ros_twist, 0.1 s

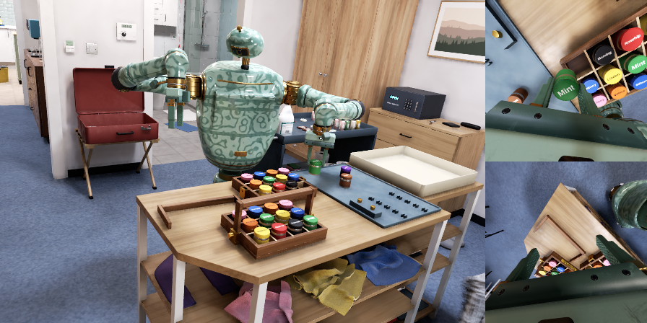R 471 -331 273, 20 1 -98, -93 31 -19, 110. L 490 214 140, 0 1 -100, -45 -89 -1, 44. Base. Camera 1723 -439 617, -90 26 -35, 24 97 10

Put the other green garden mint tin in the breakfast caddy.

right_twist: {linear: {x: 0.000, y: 0.000, z: 0.000}, angular: {x: 0.00, y: 0.00, z: 0.00}}
right_gripper: {position: 0.110}
left_twist: {linear: {x: 0.005, y: -0.116, z: -0.122}, angular: {x: -0.01, y: 0.03, z: 0.09}}
left_gripper: {position: 0.036}
cmd_vel: {linear: {x: 0.000, y: 0.000}, angular: {z: 0.00}}
